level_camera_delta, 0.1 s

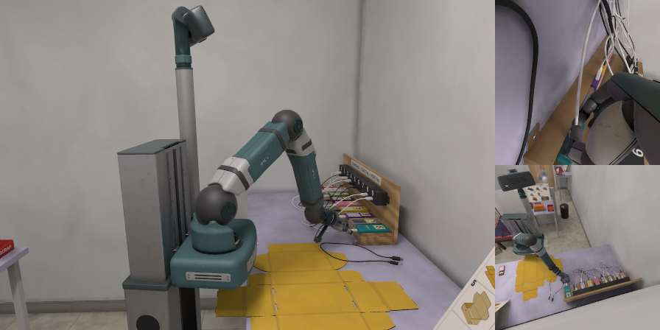R 401 537 1266, 87 50 0, -1 1 100, 0, tips 18 37 104, 20 48 105, 6 44 70. Base. Camera 580, -1 20 98, 100 3 0

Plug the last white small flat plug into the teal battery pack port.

R514500500501502500500t502517491i504484489m500500497
